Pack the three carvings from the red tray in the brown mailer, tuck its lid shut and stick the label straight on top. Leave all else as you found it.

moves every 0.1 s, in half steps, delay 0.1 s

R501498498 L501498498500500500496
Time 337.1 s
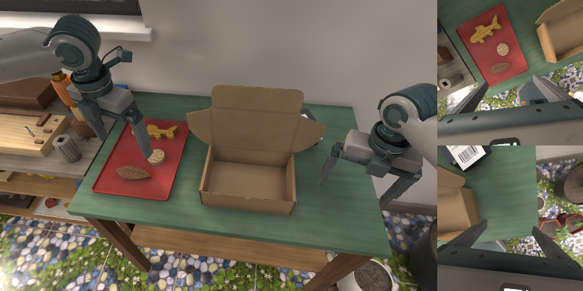C550 R579637328500600500591500459128e606580248 L441617351500600500591500459128e359562331

L500506515502502499500
L500518537507508496494
L499536568512512493500
L498550595515518490496
L499558614518520487500
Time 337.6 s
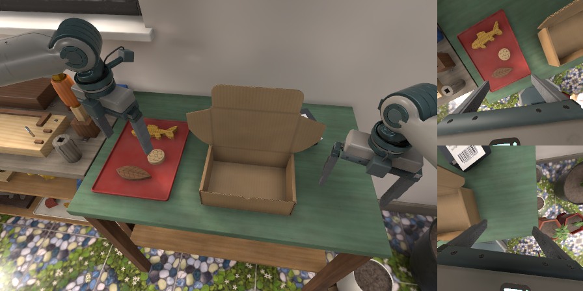C550 R579637328500600500591500459128e606580248 L441621357502600503589499455114e359564331

L498562624521522485500e491540504
R499498498 L497562626523522486500e493542504
L497562628525522486500e496542505
L497562626525522486500e502548509
L499562627523522486497e507546510
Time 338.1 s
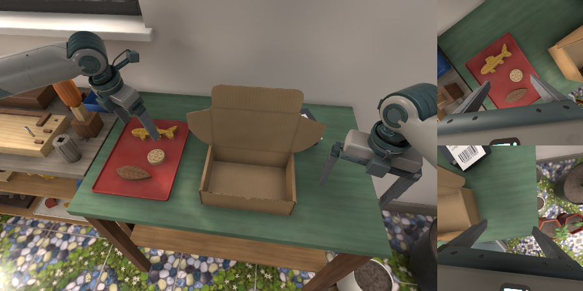C550 R579637328500600500591500459128e606580248 L441635384514598516581498441114e357574332

L499556614522520488500e506540508
L499548598520518489500
L499532568515512492500
L499516539
hold
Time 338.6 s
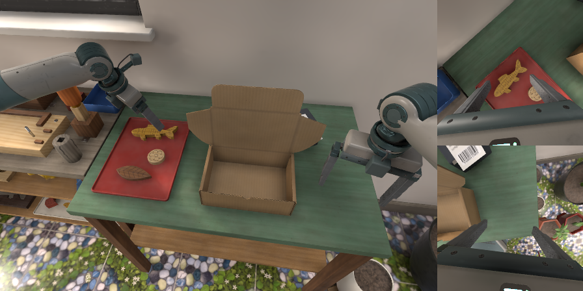C550 R579637328500600500591500459128e606580248 L441644402523594524574499432111e358580333

hold
hold
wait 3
L503496497
hold
hold
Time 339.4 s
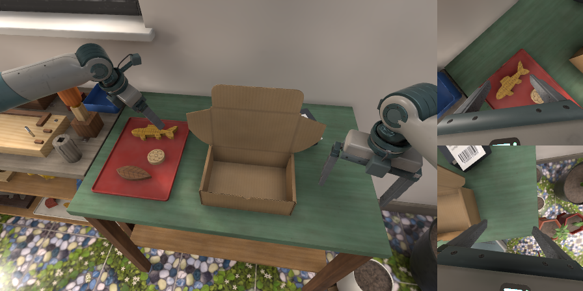C550 R579637328500600500591500459128e606580248 L441644403523594525573500432111e358580333

L501496496
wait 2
L499500498500502500497
L499522498500504500500
L499548498500506500496
L499568498500506500500
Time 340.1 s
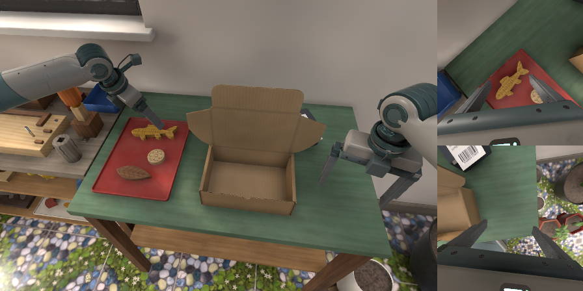C550 R579637328500600500591500459128e606580248 L441645403523594525573500432108e358581333

L497574497502506501500
L499570498
L499558496
L501536496501502498500
hold
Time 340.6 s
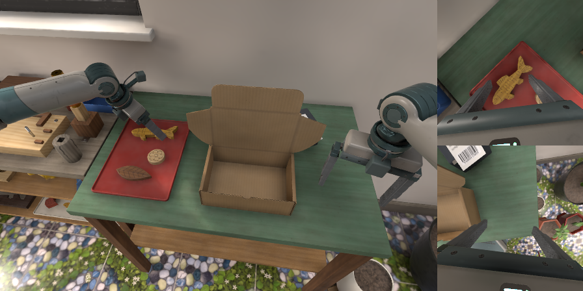C550 R579637328500600500591500459128e606580248 L441658403524594524571500429104e358587333

hold
L499500498500500500465
hold
hold
hold
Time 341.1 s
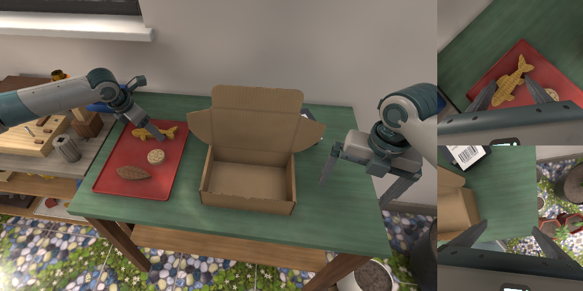C550 R579637328500600500591500459128e606580248 L441661402525594524570500429081e357588333

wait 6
L499470498e506484502
L500440492e502472501
L508416465500496500500e490460493
L514414429500492500500
L519428395500486500500
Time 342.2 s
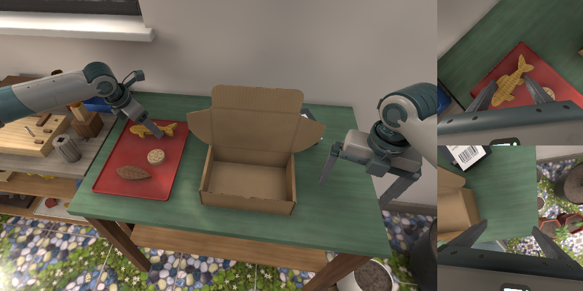C550 R579637328500600500591500459128e606580248 L441654401525594524570500429080e356585333

L523440374500484500500
L529450363500482500500
L535456360498482499500
L549460364498480501500e520474510
L567464374498480501500e547466524
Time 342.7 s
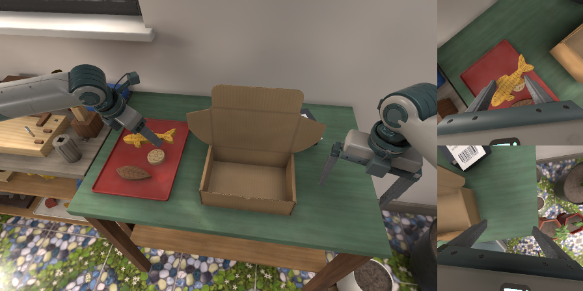C550 R579637328500600500591500459128e606580248 L446642376522594528579500438080e351578329

L592470389498480501500e586462541
L613478409498480499500
L629486433498480499500
L641492451500480500500
L645496464500480500500e667480547
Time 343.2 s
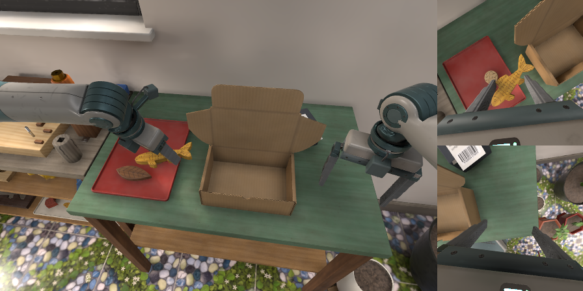C550 R579637328500600500591500459128e606580248 L463637358517594529586500449080e366573336

L648498469501482498500e666482537
L647498473501482498500
L647498473501482498500
L647498473501482498500
L647500473502482499500
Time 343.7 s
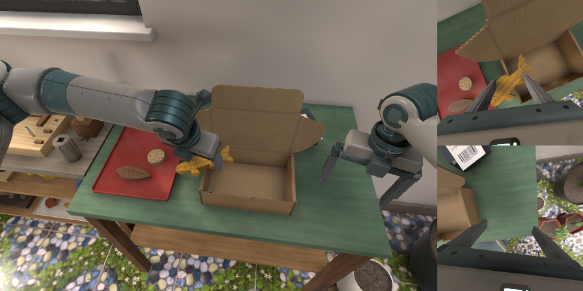C550 R579637328500600500591500459128e606580248 L492637352513594531592500461080e399569344

L644506474502484499500e662502488
L634520476502484499500e649510482
L601550483501488498500e615530485
L563582489501492498500e575552492
L528600496e540562499
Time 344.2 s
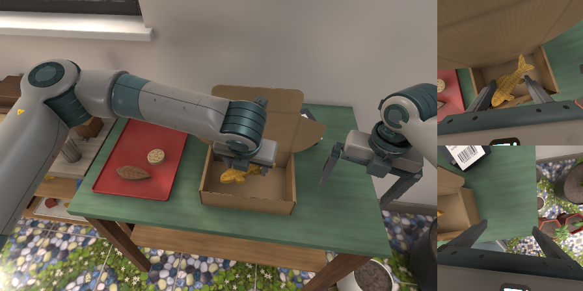C550 R580637328500600500591500459128e606580248 L519640348509594533596501472080e430570342

L509604498
L501588498
L499566498
L497540497
hold
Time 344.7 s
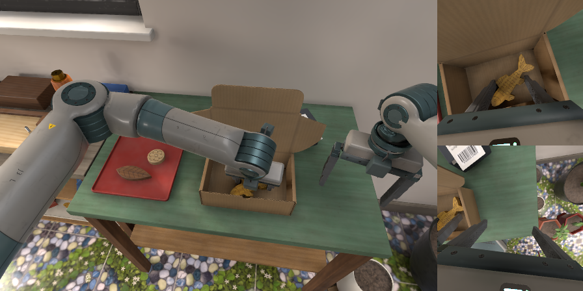C550 R579637328500600500591500459128e606580248 L523658347509594533596500473080e435581342

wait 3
L498498499
hold
hold
L498498501
hold
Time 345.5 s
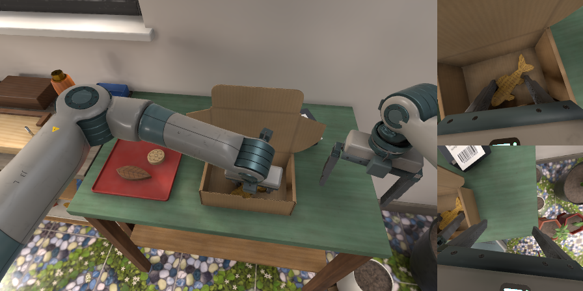C550 R580637328500600500591500459128e606580248 L523661347509594533596500473080e435583342

hold
hold
hold
L496498499500500500512
hold
hold
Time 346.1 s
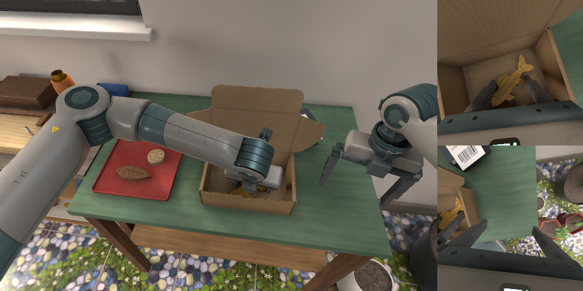C550 R580637328500600500591500459128e606580248 L523661348509594533596500473093e435583342

hold
L499482498
L499456498
L499420498
L498390499e495434495
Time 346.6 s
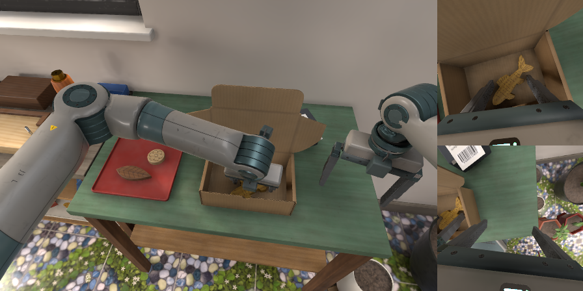C550 R580637328500600500591500459128e606580248 L523658347509594533596500473092e434582342

L482382505
L452392514
L418420525500502500497
L391452533
L373476539
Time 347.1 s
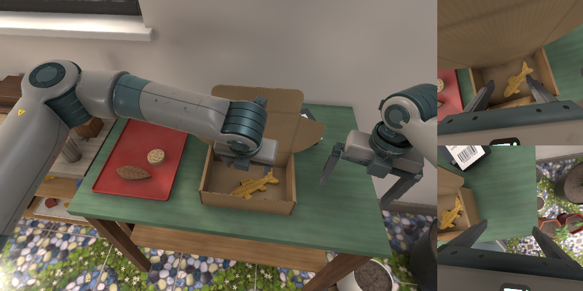C550 R580637328500600500591500459128e606580248 L516638350510594533596500473089e428570342

L364492540e366502510
L361498542499502502500e364504503
L361498542e362506496
L361500542499502502497e360510489
L363500542e366512483
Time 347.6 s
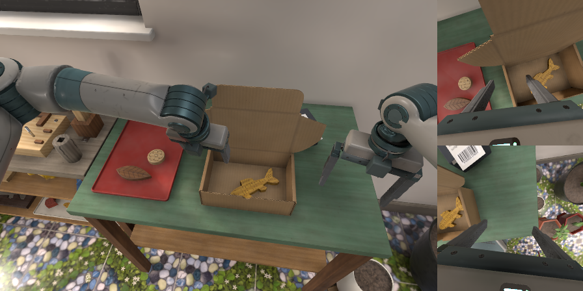C550 R579637328500600500591500459128e606580248 L490637358510594533596500471089e401569344

L365504545500502500500e365518476
L366512547e369524471
L369520550e376530467
L373528553499502502500e386530463
L384532550e402528464
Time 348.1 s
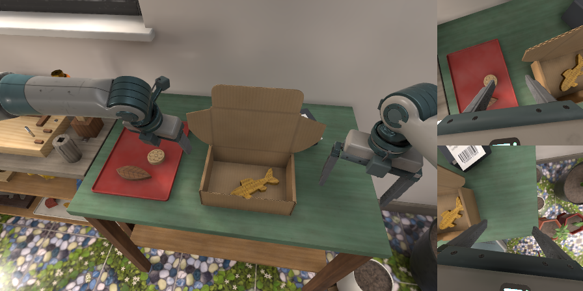C550 R579637328500600500591500459128e606580248 L463639368511594533595499470086e374572339

L401530542
L429522532
L458512517
hold
hold
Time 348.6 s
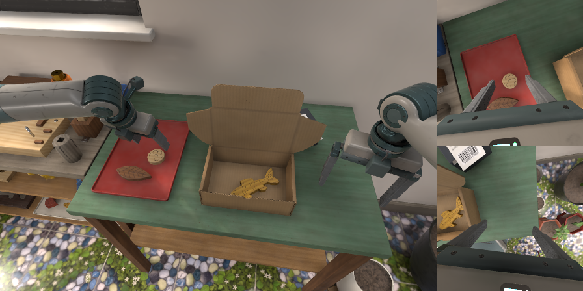C550 R579637328500600500591500459128e606580248 L447644375510594532595500469086e358577333

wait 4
L502496499
hold
hold
hold
L501524498500500500495
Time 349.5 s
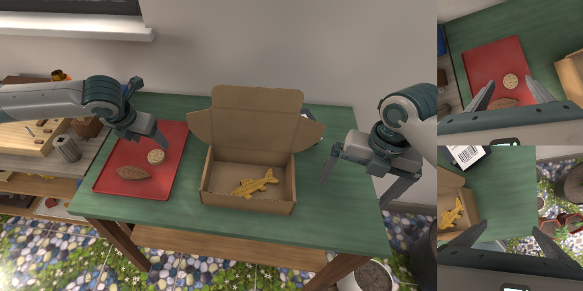C550 R579637328500600500591500459128e606580248 L447644375510594533595500469086e358577333

L498548499500502500491
L498572499
L498576501
L498570499
L499558498
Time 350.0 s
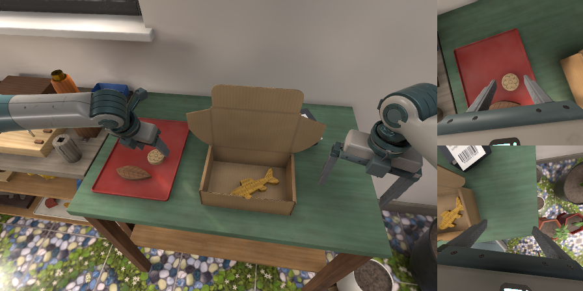C550 R579637328500600500591500459128e606580248 L447654376510594532595500469077e358581333

L501538498
hold
hold
L501500498501500498464
hold
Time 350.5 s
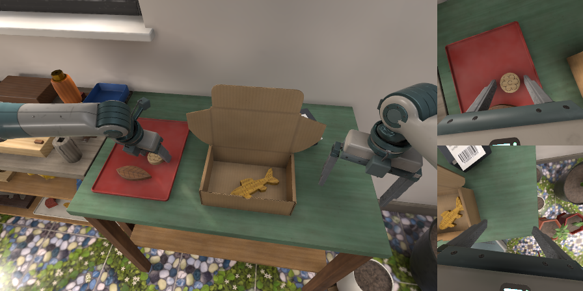C550 R579637328500600500591500459128e606580248 L447661376511594532595500469060e358585333

hold
hold
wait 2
L501468498e504480501
L504438495500498500500
L525412484500490500500
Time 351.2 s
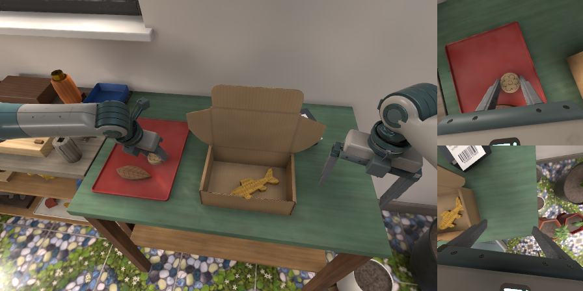C550 R579637328500600500591500459128e606580248 L447660376511594532595500469053e358585333

L547406472499480502500
L577410457499470502500
L597420451499462502500e619448542
L613434447502458501500e644450543
L623448448500454500500e659454539
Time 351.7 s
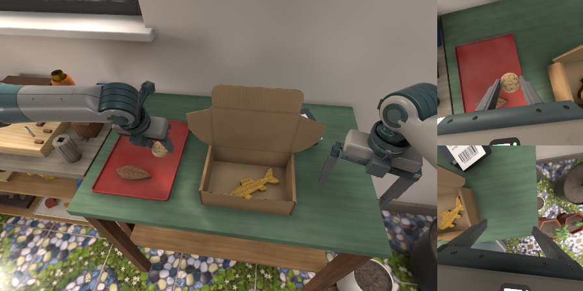C550 R579637328500600500591500459128e606580248 L459642370505594534599500485053e374574339

L628464453500454500500
L633478457500456500500
L636488462500456500500
L638496462502458499500
L635508465502458499500e672502495
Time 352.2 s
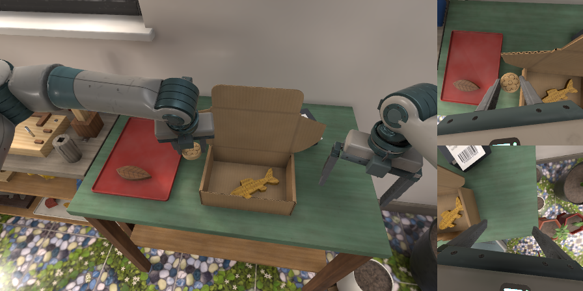C550 R579637328500600500591500459128e606580248 L482637362495594533599501513053e400569344

L623526468502462499500e660510487
L590556476501472498500
L556584485501482498500
L525600493
L507600498
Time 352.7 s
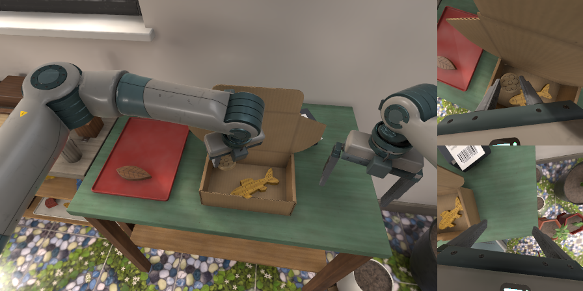C550 R580637328500600500591500459128e606580248 L504644357487594532593501536053e428572342

L501584498
L499564498
L499540498
hold
hold
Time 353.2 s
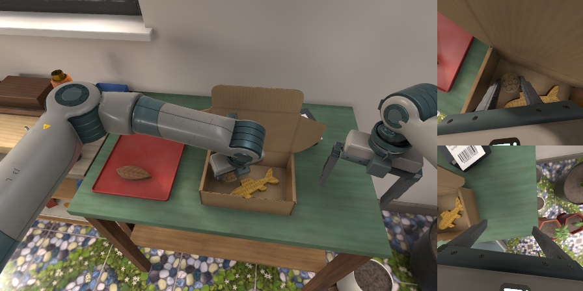C550 R579637328500600500591500459128e606580248 L505660357487594532593500538053e430582343

hold
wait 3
L496498499
hold
hold
hold
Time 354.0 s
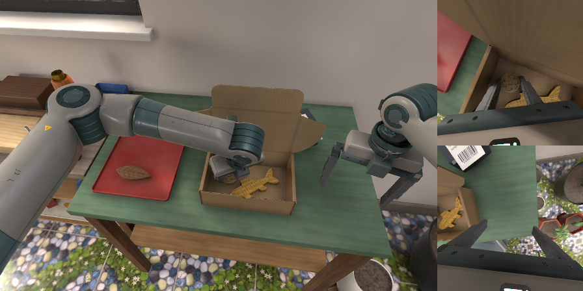C550 R580637328500600500591500459128e606580248 L505661357487594532593500537053e430583343

L498498499500500500512
hold
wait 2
L498494499
L498472499
L498442499e499462498
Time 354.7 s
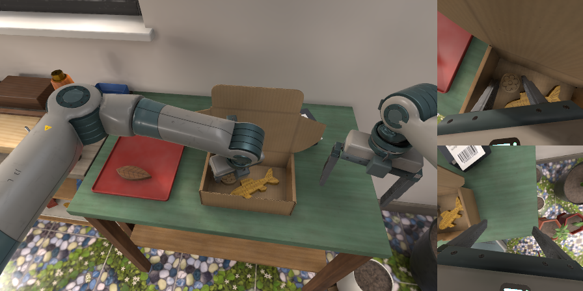C550 R579637328500600500591500459128e606580248 L505661357487594532593500537065e430583343

L496408499
L492386500500498500500
L468386495500490500500
L440400493500482500504
L405432490500470500500
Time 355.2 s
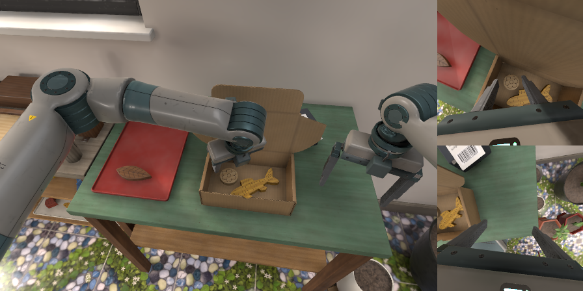C550 R580637328500600500591500459128e606580248 L504645357487594532592500538065e428573342

L381464487499462502500e415478507
L366486483499456502500e407488507
L360496481499454502504e399484503
L358498480499454502500e394486499
L356498480499454502500e394478493
